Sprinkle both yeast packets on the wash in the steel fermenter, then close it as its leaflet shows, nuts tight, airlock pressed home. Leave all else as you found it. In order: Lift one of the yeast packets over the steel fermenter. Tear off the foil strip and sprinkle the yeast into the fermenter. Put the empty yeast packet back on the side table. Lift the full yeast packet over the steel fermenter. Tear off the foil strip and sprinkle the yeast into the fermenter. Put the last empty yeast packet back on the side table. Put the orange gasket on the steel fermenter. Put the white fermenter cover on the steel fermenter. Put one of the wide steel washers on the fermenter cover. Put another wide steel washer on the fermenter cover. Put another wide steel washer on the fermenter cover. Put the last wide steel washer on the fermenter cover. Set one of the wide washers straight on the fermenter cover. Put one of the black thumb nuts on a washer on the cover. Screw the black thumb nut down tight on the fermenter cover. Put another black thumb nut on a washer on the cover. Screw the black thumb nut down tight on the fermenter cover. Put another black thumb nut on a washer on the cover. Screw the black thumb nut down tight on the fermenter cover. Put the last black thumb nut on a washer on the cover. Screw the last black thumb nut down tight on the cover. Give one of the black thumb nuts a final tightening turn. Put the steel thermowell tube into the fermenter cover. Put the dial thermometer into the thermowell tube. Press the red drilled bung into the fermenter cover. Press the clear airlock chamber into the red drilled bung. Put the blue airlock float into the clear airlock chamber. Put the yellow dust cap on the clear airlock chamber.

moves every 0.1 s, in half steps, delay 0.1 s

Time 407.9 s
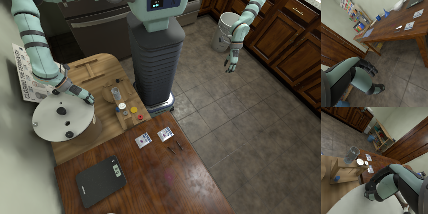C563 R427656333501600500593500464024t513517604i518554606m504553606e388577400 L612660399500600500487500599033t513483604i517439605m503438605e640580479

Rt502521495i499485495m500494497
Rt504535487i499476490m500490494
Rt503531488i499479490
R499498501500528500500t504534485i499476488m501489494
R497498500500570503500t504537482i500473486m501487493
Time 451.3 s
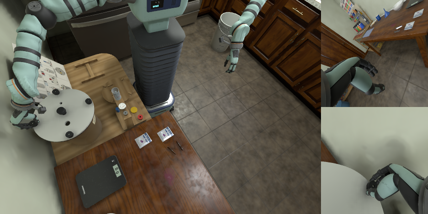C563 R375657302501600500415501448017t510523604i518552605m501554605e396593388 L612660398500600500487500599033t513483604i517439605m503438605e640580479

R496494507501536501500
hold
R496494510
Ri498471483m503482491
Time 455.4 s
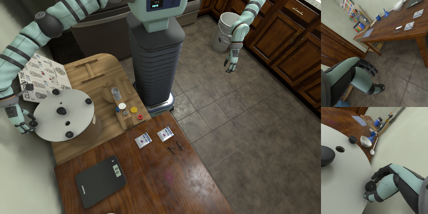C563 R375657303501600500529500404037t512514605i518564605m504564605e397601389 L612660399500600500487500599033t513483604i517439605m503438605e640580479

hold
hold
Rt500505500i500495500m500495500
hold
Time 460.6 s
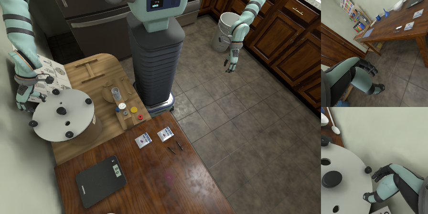C563 R381648327499600499448499415042t512512604i518567605m503567605e390558408 L612660399500600500487500599033t513483604i517439605m503438605e640580479

R526510585503484497500e514450526
R519506566503488497500
R511504545
R504500522501498499500
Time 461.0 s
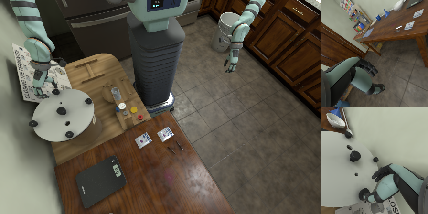C563 R386650343500600500457500410042t512512604i518567605m503567605e392550412 L612660399500600500487500599033t513483604i517439605m503438605e640580479

hold
hold
hold
hold
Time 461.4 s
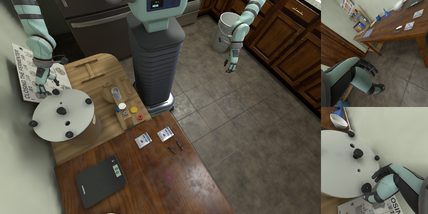C563 R386650344500600500457500410042t512512604i518567605m503567605e392550412 L612660399500600500487500599033t513483604i517439605m503438605e640580479

hold
R499510501
R496522502
R496522502
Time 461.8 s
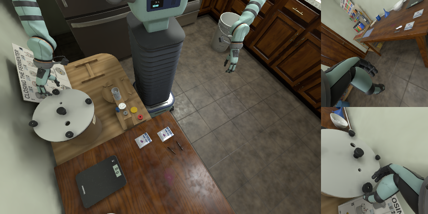C563 R386653344501600500457501410042t512512604i518567605m503567605e391552412 L612660399500600500487500599033t513483604i517439605m503438605e640580479

R497518500
R500510500
hold
hold
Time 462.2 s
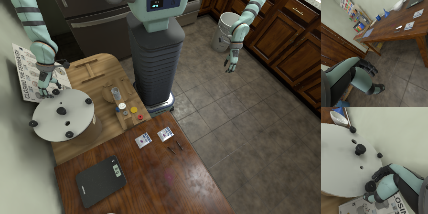C563 R386656344501600500457500410042t512512604i518567605m503567605e390554411 L612660399500600500487500599033t513483604i517439605m503438605e640580479

hold
R494498492
R489498482
R499498477
R510498477
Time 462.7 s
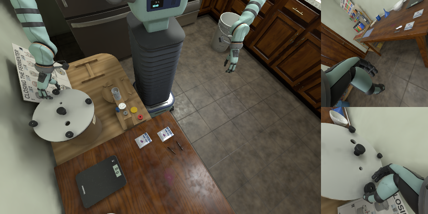C563 R385656342501600500457501410043t512511604i518567605m503567605e390556410 L612660399500600500487500599033t513483604i517439605m503438605e640580479

R507496471
R496496469t502507500
R482498475t501509500
R470498486t499511499
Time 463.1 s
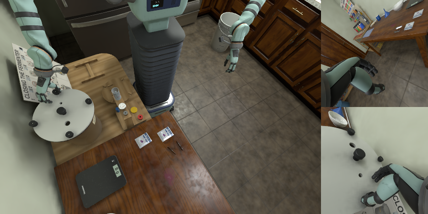C563 R386656336501600500457501410048t515506605i518567605m503567605e389560408 L612660399500600500487500599033t513483604i517439605m503438605e640580479

R466498502t496510499
R467498519t493507499
R474498541499498501500t492502500
R489498554t493496500
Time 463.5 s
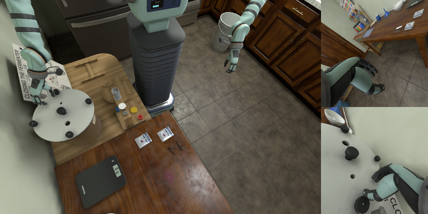C563 R379656336501600500457500410033t516521603i518567605m503567605e390558409 L612660399500600500487500599033t513483604i517439605m503438605e640580479

R525496547t495492501
R552494526t499493501
R540496512t502495501
hold
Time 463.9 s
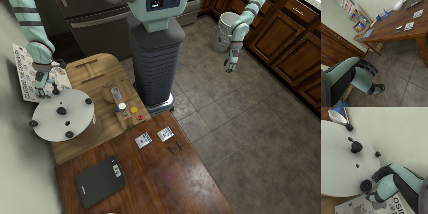C563 R385656344500600500458500409040t510514604i518567605m503567605e390555411 L612660399500600500487500599033t513483604i517439605m503438605e640580479

R501498501
hold
hold
hold
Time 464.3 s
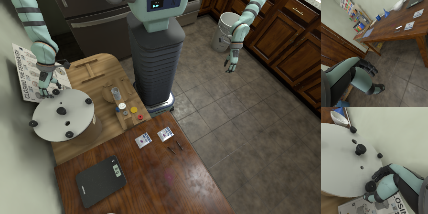C563 R386656344500600500458500409042t512513605i518567605m503567605e390554411 L612660399500600500487500599033t513483604i517439605m503438605e640580479

R502498504500484500500t500502500i500498500m500497500
R502500504500466500500t501506499i500497500m500498500
R500498503500454500500t502519497i499489499m500494499
R499496501500448500500t500504500i500498500m500499500
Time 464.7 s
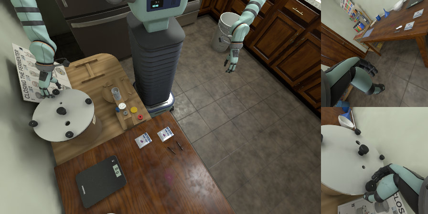C563 R386657344500600500474500404036t513516604i518565605m504565605e390555412 L612660399500600500487500599033t513483604i517439605m503438605e640580479

R499496501500446500500t499495500i500501500
R500496503500446500500t499491501
R502498504500446500500
R500498503500444500500t500498500e493520496
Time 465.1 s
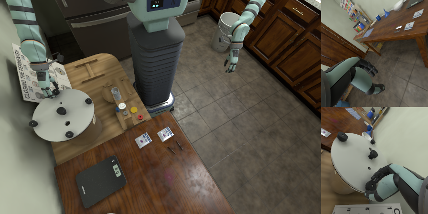C563 R386656344500600500509500400034t513516604i518563605m503564605e387558415 L612660399500600500487500599033t513483604i517439605m503438605e640580479

R501498501500434500500
R501496501500432500500
R501496501500444500500
R500496503500462500500
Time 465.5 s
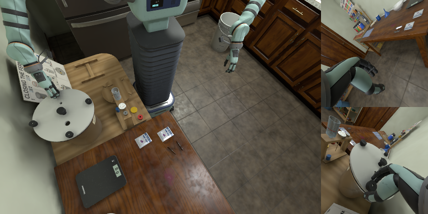C563 R386657344500600500554500416037t513514604i518564605m503564605e386562413 L612660399500600500487500599033t513483604i517439605m503438605e640580479

hold
R502496504500496500500
hold
hold
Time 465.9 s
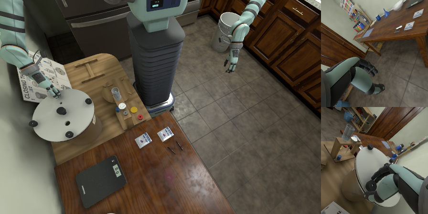C563 R386657344500600500568500426037t513514604i518564605m503564605e387564410 L612660399500600500487500599033t513483604i517439605m503438605e640580479

R501496501t500504500i500496500m500496500
Rt500505500m500495500
Ri500496500
Rt500504500i500496500m500495500
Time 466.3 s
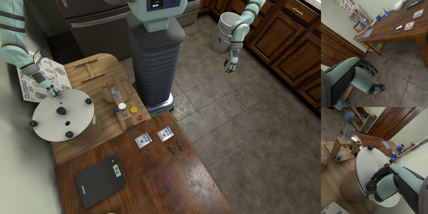C563 R386657344500600500568500426030t513517604i518560605m504560605e387564410 L612660399500600500487500599033t513483604i517439605m503438605e640580479

Rt500504500m500495500
Ri500496500m500495500
Rt500504500i500496500m500495500
Rt500499500m500501500
Rt501514496i500493498m500495498
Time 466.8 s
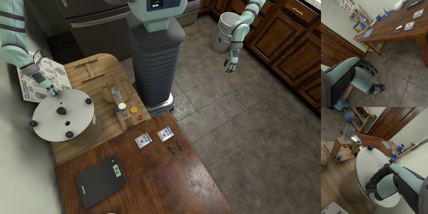C563 R386657344500600500568500426023t513520605i518556605m503555606e387564410 L612660399500600500487500599033t513483604i517439605m503438605e640580479

Rt503532487i499482493m500489495
Rt505539480i499476489m501485494
Rt503533485i499480492m501488495
Rt504536481i499476489m501485493
Rt503532485i499479491m500486494
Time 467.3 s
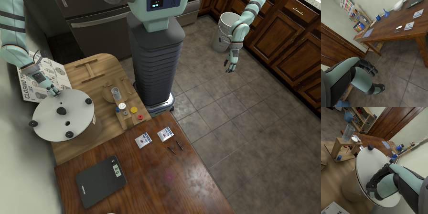C563 R386657345500600500568500426018t514524604i517554605m504555605e387564410 L612660399500600500487500599033t513483604i517439605m503438605e640580479

hold
Rt503534483i499478491m500485494
Rt503539478i503474488m501485493
R499496501500506500500t503541476i503472487m502485493
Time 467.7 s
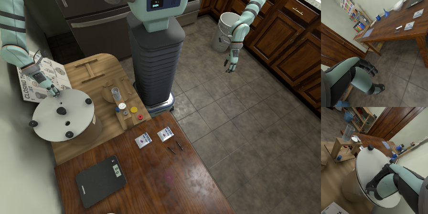C563 R386657345500600500568500426018t515524604i514554604m502553605e387564410 L612660399500600500487500599033t513483604i517439605m503438605e640580479

R499496501500522500500t500535482i501477490m502488494
R500496503500542500500t499532485i500479491m502488495
R499496501500564500500t500536481i500476489m502487494
R499496501500572500500t501537480m502486493
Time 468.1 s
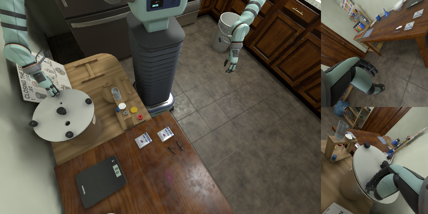C563 R386657345500600500554501416017t515524604i518554605m502554605e386562412 L612660399500600500487500599033t513483604i517439605m503438605e640580479

R499496501499562499500t502536481i495480491m501484493
R496496499497552500500t507539477i496477488m500481491
R493496499499548501500t512542474i498474486m500478490
R489494498500554500500t516543474
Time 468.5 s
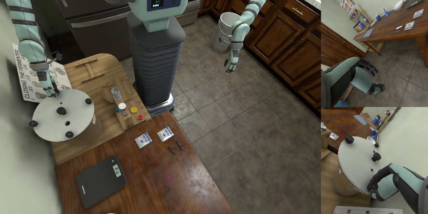C563 R387657345500600500510500401017t504524603i517551604m505557606e387558415 L613660399500600500487500599033t513483604i517439605m503438605e640580479

R489494498500564500500t517543473i498477487m497478489
R489494501500564503500t519543473i497479488
R489494503501554501500t523543473m494478489
R489494506500538500500
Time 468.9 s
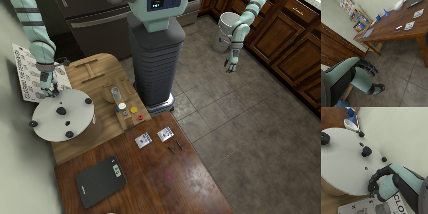C563 R387657344500600500462500407011t496527601i519546603m510556605e390555410 L612660399500600500487500599033t513483604i517439605m503438605e640579479

R489494509501520501500t529541472m495476487
hold
Rm501476488
hold
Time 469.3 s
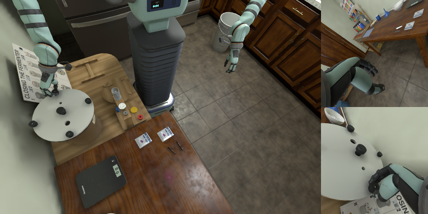C563 R387657344501600500452500412010t495528600i520545603m502557606e390555410 L612660399500600500487500599033t513483604i517439605m503438605e640579479

Rt520526491i497490495m501486495
Rt502503500i500499500m501498500
Rt500499500i500501500m501500500
Rt501498500i501502500m500501500
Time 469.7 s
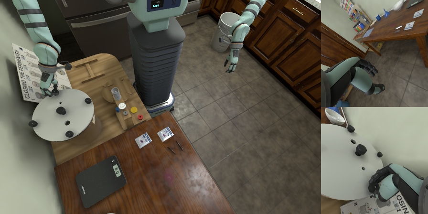C563 R387657344501600500452500412012t494528600i520545603m502559606e390555410 L612660399500600500487500599033t513483604i517439605m503438605e640579479

R492494506t501498500i500503500m500501499
Rt501497500i500503500m500501499
Rt507490502i501511501m500505499
Rt512488504i499518502m501508499
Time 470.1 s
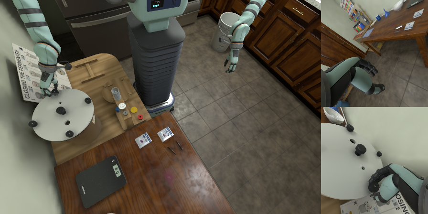C563 R387657344500600500451501413017t494526600i521548603m502562606e390555410 L612660399500600500487500599033t513483604i517439605m503438605e640579479

Rt513491504i497521502m501508499
Rt511496502i496514501m501503499
Rt507499501i498502500m500497500
Rt504500500i499497500m500495500
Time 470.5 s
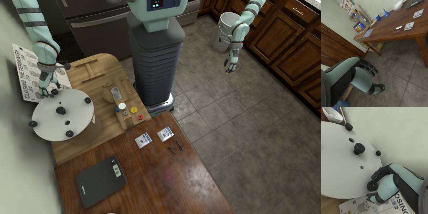C563 R386656345500600501451501413041t508515604i518568605m503570605e390555410 L612660399500600500487500599033t513483604i517439605m503438605e640580479

R499496501500492500500t502500500i500496500
R499496501499476499500t502500500
R497496503499460499500m500499500
R499496501500446500500
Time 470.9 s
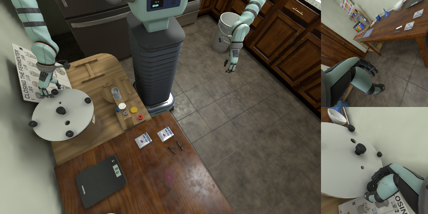C563 R385657344500600500462500408037t512515604i518565605m503565605e390554411 L612660399500600500487500599033t513483604i517439605m503438605e640580479

R499494501500440500500
R499496504500446500500
R500498506500454500500
R502500504500458500500
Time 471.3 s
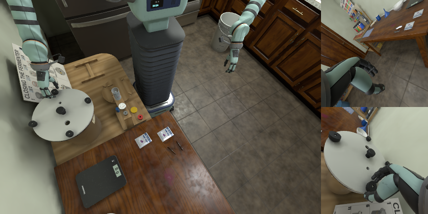C563 R385656344500600500498500400037t513515604i518564605m503564605e388556414 L612660399500600500487500599033t513483604i517439605m503438605e640580479

R503498503500458500500
R501496501500446500500
R501496501500432500500
R501496501500434500500
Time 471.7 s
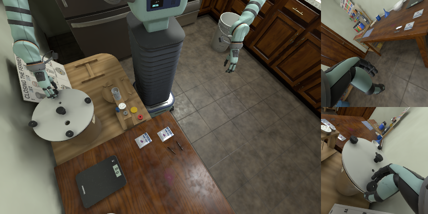C563 R385657345500600500534501406037t513515604i518564605m503564605e386561416 L612660399500600500487500599033t513483604i517439605m503438605e640580479

R500496503500448500500
R500496503500468500500
hold
hold
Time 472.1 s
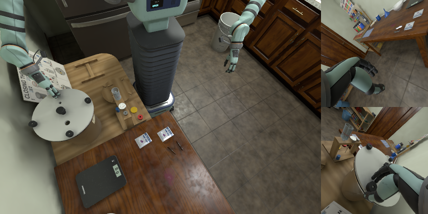C563 R385657345499600500567501426037t513515604i518564605m503564605e387564410 L612660399500600500487500599033t513483604i517439605m503438605e640580479

Ri500499500m500499500
Rt500504500i500495500m500495500
hold
Rt500504500i500496500m500495500
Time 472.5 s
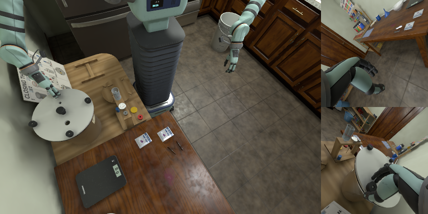C563 R385656345499600500568501426033t513516604i518562605m503562605e387564410 L612660399500600500487500599033t513483604i517439605m503438605e640580479

Rt500504500i500496500m500495500
Rt500504500i500496500m500495500
Rt500501500i500496500m500495500
Rt500499500i500495500m500495500
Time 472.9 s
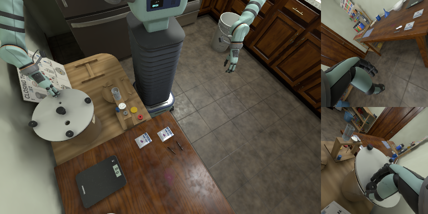C563 R385657345499600500568501426025t513519605i518557605m503556605e387564410 L612660399500600500487500599033t513483604i517439605m503438605e640580479

Rm500501500
Ri500495500m500501500
Ri500495500
Rt500511498i500494498m500496499
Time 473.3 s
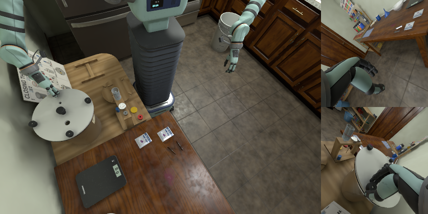C563 R385656344499600500568501426023t513518605i518552606m503556605e387564410 L612660399500600500487500599033t513483604i517439605m503438605e640580479

Rt502523494i499487495m500492497
Rt502525492i499486494m500491497
Rt502526491i499484493m501491497
R499496501500526500500t502530488i499480491m501490496
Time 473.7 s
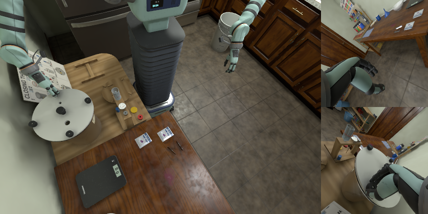C563 R385657345499600500567501426018t514522604i517551605m503554605e387564410 L612660399500600500487500599033t513483604i517439605m503438605e640580479

R500498500500562500500t503533485i499478489m501488495
R499496501499572499500i498479490
R499496501499564499500t507538481i497477488m500484493
R494496500500558500500t511541477i497475486m500481491
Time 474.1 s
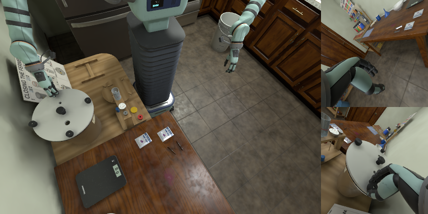C563 R386657345500600500532500405016t507523604i519549604m504555606e386561415 L612660399500600500487500599033t513483604i517439605m503438605e640580479

R493496499500552500500t515545472i497473484m501478489
R492494500499546501500i498475485
R490494502499542501500t521546471i498478486m503478489
R489494503500540500500i498479487
